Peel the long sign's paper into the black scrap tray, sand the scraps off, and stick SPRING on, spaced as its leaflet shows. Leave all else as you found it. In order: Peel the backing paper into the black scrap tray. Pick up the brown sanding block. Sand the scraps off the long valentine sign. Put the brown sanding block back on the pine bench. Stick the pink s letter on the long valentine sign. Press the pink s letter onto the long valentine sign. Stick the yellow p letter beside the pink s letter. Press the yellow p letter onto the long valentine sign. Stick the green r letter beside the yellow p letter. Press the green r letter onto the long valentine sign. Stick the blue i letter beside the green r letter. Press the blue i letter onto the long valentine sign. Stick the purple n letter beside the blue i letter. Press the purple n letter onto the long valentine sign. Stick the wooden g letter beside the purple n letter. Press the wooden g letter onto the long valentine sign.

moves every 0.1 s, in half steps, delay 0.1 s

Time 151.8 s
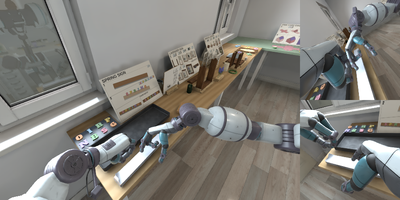C536 R496638339470573438418514556057t522506653i520614654m509555593e646621342 L476625334523592531443539427000t523449634i528435636m509445583e425580190

R555490590501498503500 L536436543507494497500t501499499m500500501
R559500598501496503500 L536434543507494497500t501499499m500501504
R559502598502496504500 L535434541507494497500
R559504595502496504500 L532434541506494499500i500501499
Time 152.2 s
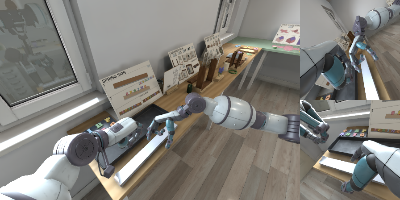C536 R507635356470573439417512554056t522506653i522611655m509555593e657612348 L483611343523590536447543427000t523450633i528434635m509445584e424581198

R557504594 L534434542506494499500
R558504597503498502500 L536436543507494497500e497504551
R559506595503498502500 L537436542507494497500
R559506595502496504500 L535436541507494497500
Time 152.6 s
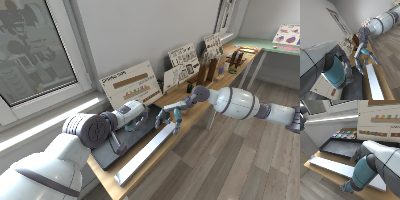C536 R519636376470574440415508553056t522506653i522611655m509555593e663606351 L490598351523589540451546426000t523450633i528434635m509446585e423582209

R559504595 L535434541507494497500
R559504595502498504500 L534434542508494498500
R558504597503498502500 L531434543507494500500
R559506595503496502500 L526432544506494499500
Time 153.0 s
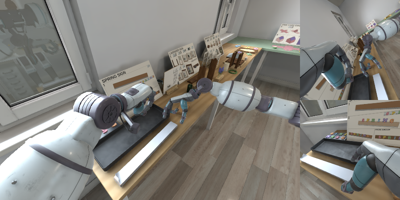C536 R531637396469574440414505551056t522506653i522611655m509555593e666602354 L497584360522587545454550426000t523450633i528434635m509446585e424584221

R558504597503496502500 L517430546506492499500
R557506594 L507428546507492500500
R557504594502498501500 L496426545507492500500
R557504594503496502500 L486426546506492499500
